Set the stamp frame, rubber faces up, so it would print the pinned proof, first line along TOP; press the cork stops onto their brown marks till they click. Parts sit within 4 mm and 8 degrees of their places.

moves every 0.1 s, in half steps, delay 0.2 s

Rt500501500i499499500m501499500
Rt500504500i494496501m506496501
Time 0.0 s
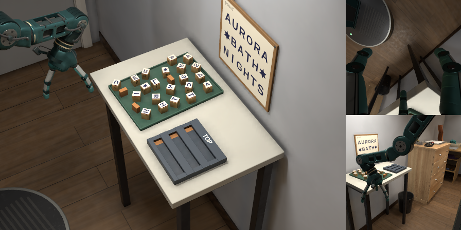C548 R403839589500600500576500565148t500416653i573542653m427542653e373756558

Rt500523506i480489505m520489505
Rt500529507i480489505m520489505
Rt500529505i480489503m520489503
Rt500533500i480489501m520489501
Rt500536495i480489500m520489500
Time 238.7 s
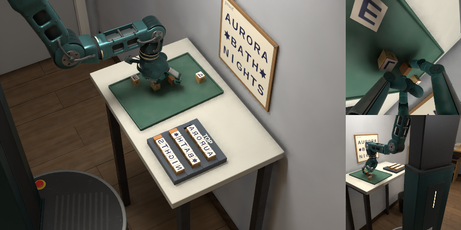C548 R488832584540587528571451550039t500530606i523513653m477513653e418765548

Ri488493498m510494499
Ri488493497m511493498
Ri488493496m512493497
R500504500
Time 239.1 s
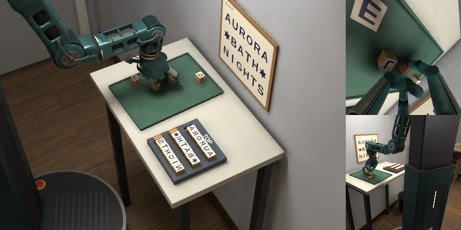C548 R488832584540587528571451550032t500530606i519511656m481511656e418765548

hold
hold
hold
R500494500
R500482500
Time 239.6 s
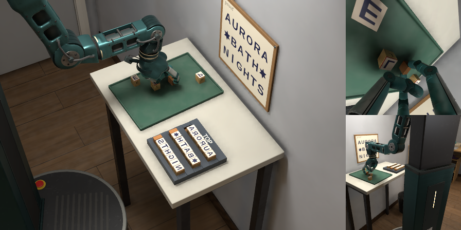C548 R488831584540587528571451550032t500530607i518511656m481511657e418765548

R502468498500498500500
R504460487500492500500
R512464461500472500500
R520474431500450500500
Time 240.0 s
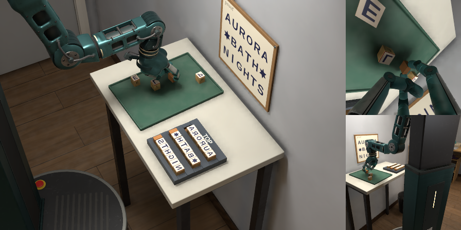C548 R488826583540587528571451551032t500530606i518511656m481511657e418765547

R530486407498430500500
R536496392498418500500
R540500383498410502500
R542500379496406501500
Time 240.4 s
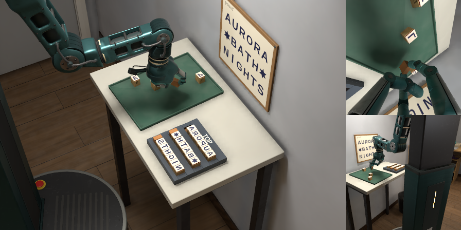C548 R493822568525587542544451575032t500530607i518511656m481511657e420765544

R542500381496406499500
R539500388496408499500
R531500411498426498500
R522502441498448498500
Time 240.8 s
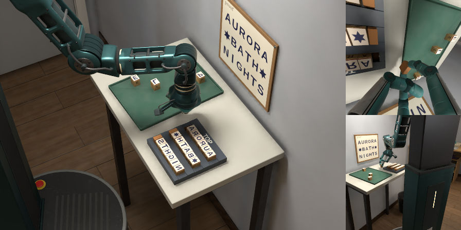C548 R501822542492588547486452587032t500530606i518511656m481511657e435760536

R511508472498472498500
R505516491498490498500
R500522500
R500520502
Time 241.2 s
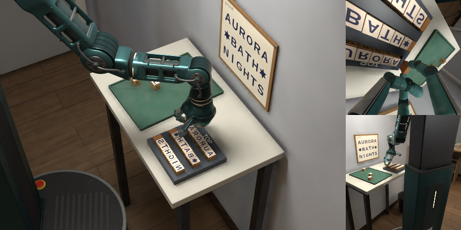C548 R504824531477588541458453578032t500530606i518511656m481511657e445753530

R500512500
hold
R500502500
hold
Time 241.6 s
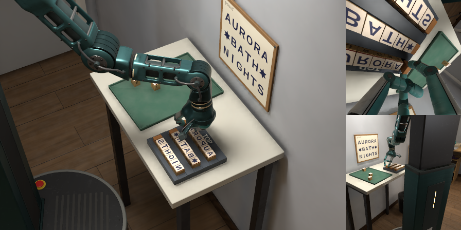C548 R504826531478588541458453578032t500530606i518511656m481511657e446753530

hold
R502500498500500498500
R503500493
R503502493
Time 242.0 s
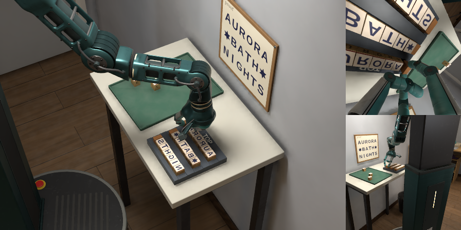C548 R504827531478589541458454578032t500530606i518511656m481511657e446753530

R503502495
R502504498
R500506498
R500508500
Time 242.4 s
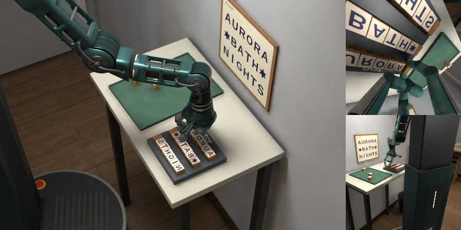C548 R505827530479589541458454578032t500530606i518511656m481511657e446753530

R500508502
R498508502
R498508500
hold
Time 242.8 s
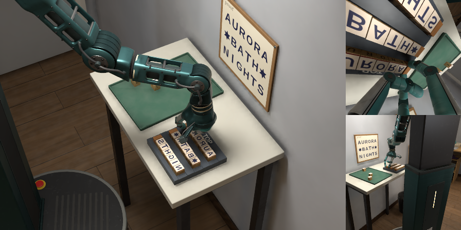C548 R505829530479589541458454578032t500530606i518511656m481511657e447752530

hold
Ri501501500m502499498
Ri504502500m492505499
Ri505503500
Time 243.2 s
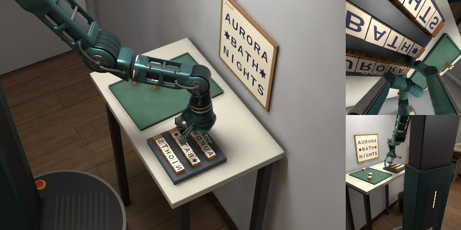C548 R505829530479589541458454578032t500530607i518511656m481511657e447752530

Rm492505498
Ri501501499m493504498
Ri500500498m500500497
Ri500500497m503498497
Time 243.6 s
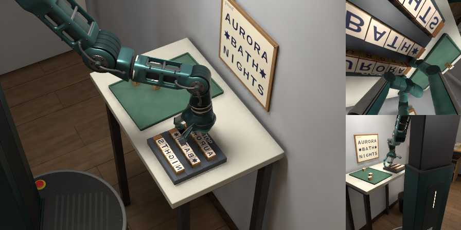C548 R505830530479589541458454578042t500530606i523513656m473515656e447752530

Rm505497498
Ri501501498
hold
hold
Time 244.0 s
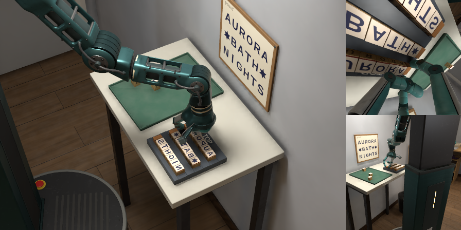C548 R505830530479589541458454578040t500530606i523513653m476514652e447752530

hold
R500492502
R500484502500500498500
R499478504495500497500
R497476507489500496500
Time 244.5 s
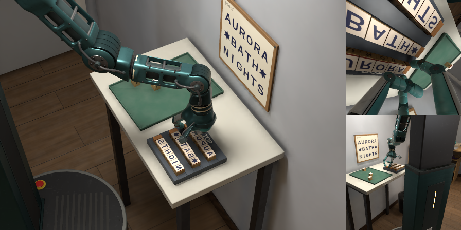C548 R505828530479589541458454578039t500530607i523513653m476514652e446753530

R495482509485502495500
R494488511484502493500
R495494509489500496500
hold
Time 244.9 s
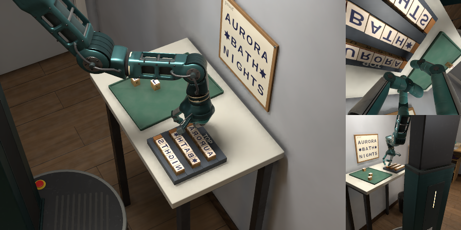C548 R504824531483593533457463582040t500530606i523513653m476514652e442756533

hold
hold
Ri491495500m509495500
Ri492495501m508495501
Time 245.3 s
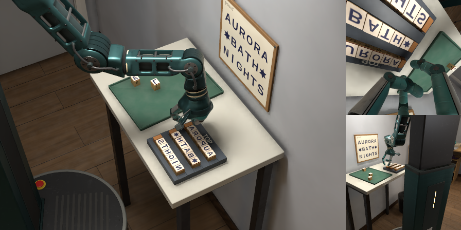C548 R504824532484594530456466583039t500530607i523513653m476514652e440757534

R500500500i492495501m508495501
Ri490494499m509495500
Ri489494498m511494498
hold
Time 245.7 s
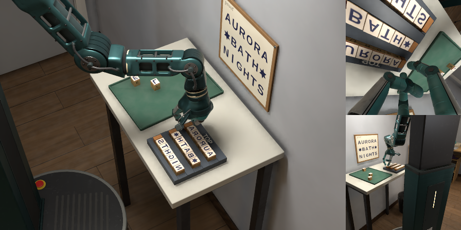C548 R504824532484594530456466583028t500530606i516509654m484509653e440757534

hold
Ri498499499
hold
hold
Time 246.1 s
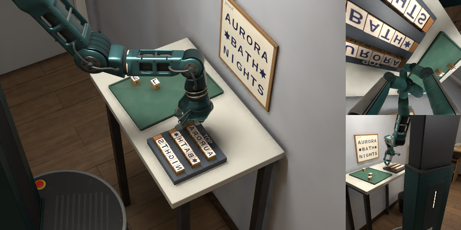C548 R504824532484594530456466583014t500530607i507504652m493504652e440757534

Rt500500498
hold
R500502500t500499498
R500508500
R500514500
R500514498t500500501
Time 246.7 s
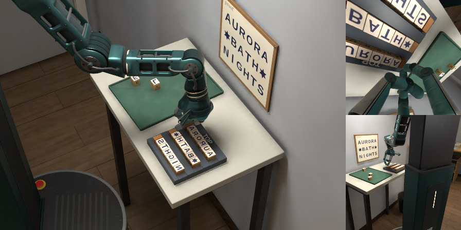C548 R504825532484594530456466583014t500529604i507504652m493504652e440757534

R500512498
R500510500t500501502m502499499
R498514500i497498499m503498499
R498516500i496497498m505497498
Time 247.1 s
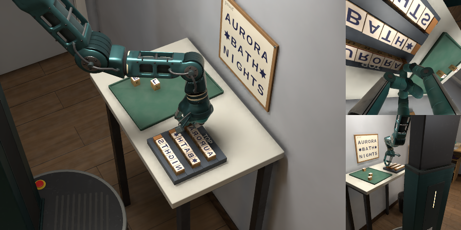C548 R504826531484594530456466583014t500529605i507504652m493504652e441756534

R498516502t500500498i494497498m506496497
Rt500499498i493496498m508496497
Ri491495497m509495496
R498508500i490494496m509495495
R498500500
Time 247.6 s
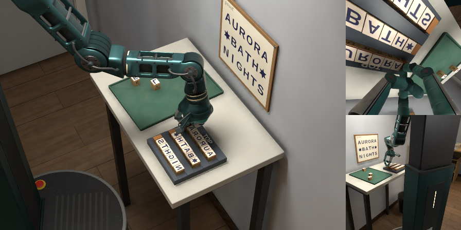C548 R504827531484594530456466583014t500529605i507504652m493504652e441756534

R496494499t500500501i499499498m500500499
R489488496
R471486487t500501502i500500499
R453490478
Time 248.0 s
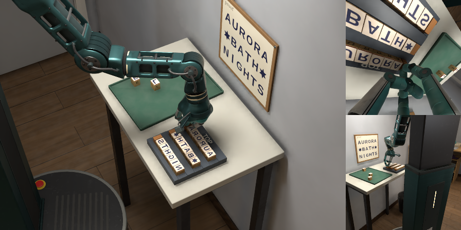C548 R503826531484594530456466583013t500529605i506504652m493504652e439758534

R451498476
R460504479t500500498
R475508486
R491512494t500499498
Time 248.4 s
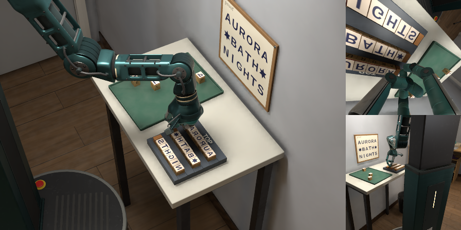C548 R495824527484594530456466583014t500530606i507504652m493504652e432761533

R498514500
R500512500
R500510500t500500501i498499499m502499499
R500514502i496498498
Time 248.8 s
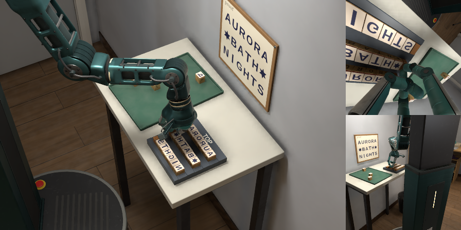C548 R492826525484594530456466583014t500529604i507504652m493504652e429762533

R500516502t500501502i495497498m504498499
Ri494496498m505497499
Ri492496497m507496498
Rt500500499i491495497m508496498
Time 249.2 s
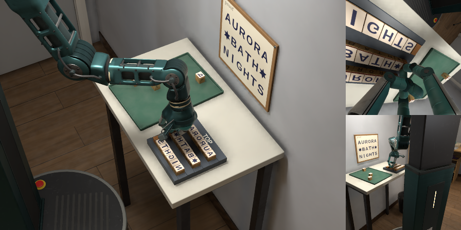C548 R492827525484594530456466583014t500529605i507504651m493504651e429762533

R498508502t500499498i490494496m508495497
R498500500
R494494499i499500498m501500498
R487488494i500500498
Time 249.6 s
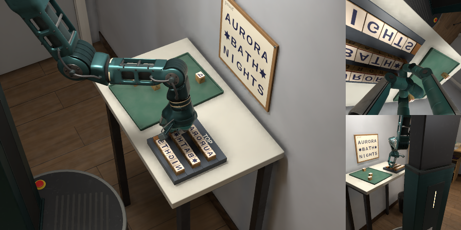C548 R492826525484594530456466583012t500529605i506504653m494504653e429762533

R471488487t500500501
R458490479m501499499
R453498476t500501502
R457504477
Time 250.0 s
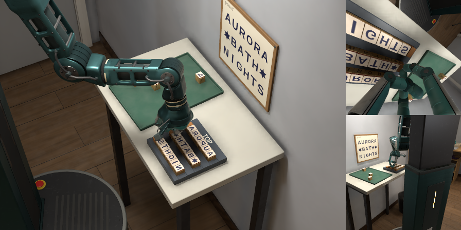C548 R488824523484594530456466583014t500529605i507504652m493504652e426763533

R473510486
R491510495t500500498
R500512500t500499498
R500512500
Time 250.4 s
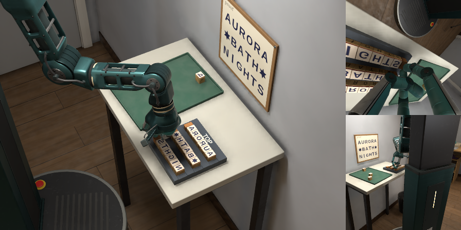C548 R481826519484594530456466583014t500530606i507504652m493504652e418766532

R500510500
R498514500i497498499m503498499
Rt500500501i495497499m504498498
R498516502i494496499m505497498
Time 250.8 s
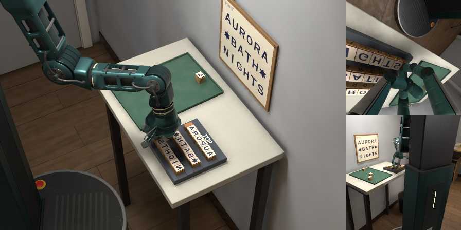C548 R481827519484594530456466583014t500529604i507504651m493504652e418765532

Rt500501502i492496498m507496497
R498514500i492495498m508496497
R500508502i491495497m505497498
R500500502t500500498m502499498
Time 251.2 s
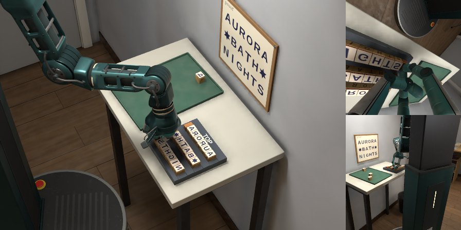C548 R481827519484594530456466583013t500529606i506504652m494504652e419765532

R500492502t500499498i492495495m501499499
R500486500i495497495
R500486500i499500498
R498490500i502501500
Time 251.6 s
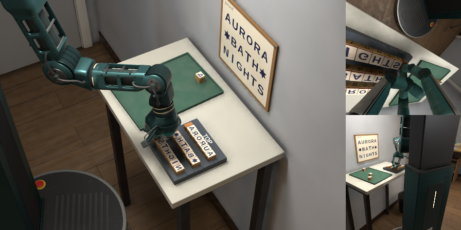C548 R481825519484594530456466583013t500529605i504502652m491505653e418766532

Rt500500501
hold
Rt500501502
hold
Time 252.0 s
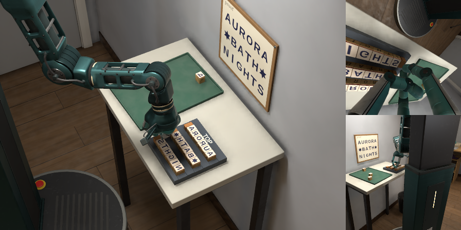C548 R481824519484594530456466583013t500529605i505503651m492505653e418766532

R500498500t500487527i504502501m498501500
R498490502t500457545i509505501m494504500
R497478507500500498500t500453540i513508501m489506500
R492462512499500496500t500459521i516509501m485509500
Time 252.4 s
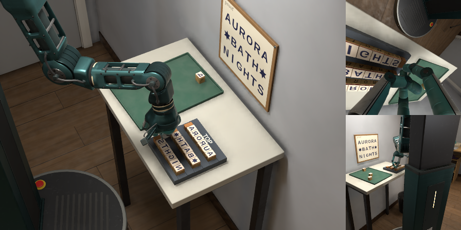C548 R481823519484594530456466583012t500524620i507504652m491505653e418766532

R487446517499500496500t500472507i516509500m484509500
R483436519499500496500t500475503i517510500m483510500
R483434519499500496500t500479500i517510500m483510500
R483436519501500496500t500479499i517510500m483510500
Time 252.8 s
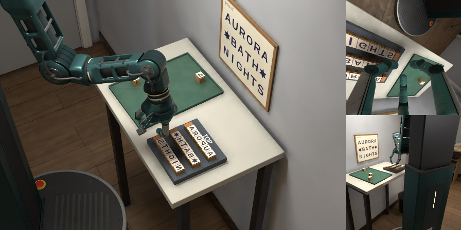C548 R479814522487595530455468583038t500475653i524514653m476514653e416766533

R485442517501500496500t500481500i517510500m483510500
R488456514t500481500i517510500m483510500
R492470512t500481500i517510500m483510500
R495486507t500482499i516509499m484509499
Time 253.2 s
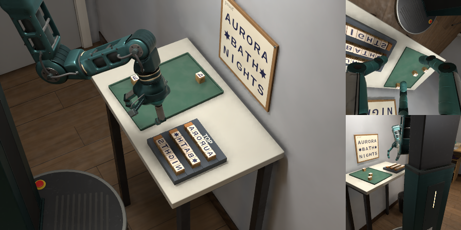C548 R475801526491595529454470584086t500448653i544526653m456525653e413767535

R498496502500500500500t500483500i516509499m484509499
Rt500482500i516509500m484509500
Rt500488500i512507500m488507500
Rt500493500
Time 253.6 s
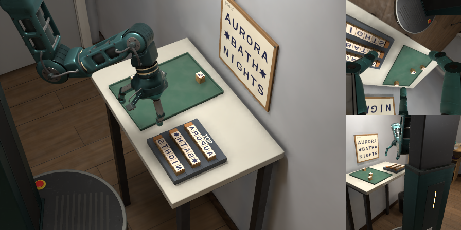C548 R474798527491595529454470584131t500426653i564537653m436537653e413767535

hold
hold
hold
hold
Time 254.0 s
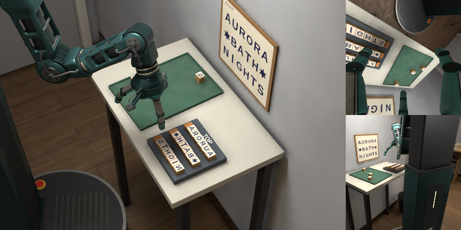C548 R474798527491595529454470584148t500415653i573542652m427542653e413767535

hold
hold
hold
hold
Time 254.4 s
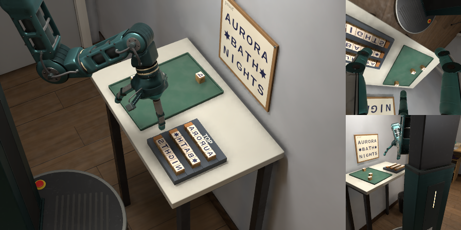C548 R474798527491595529454470584148t500415653i573542653m427542653e413767535

hold
hold
hold
hold
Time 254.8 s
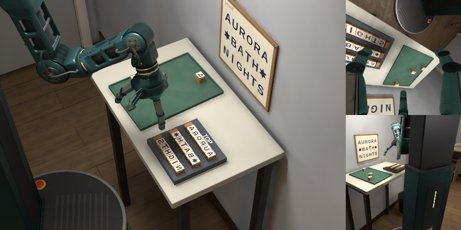C548 R474798527491595529454470584148t500415653i573542653m427542653e413767535

done
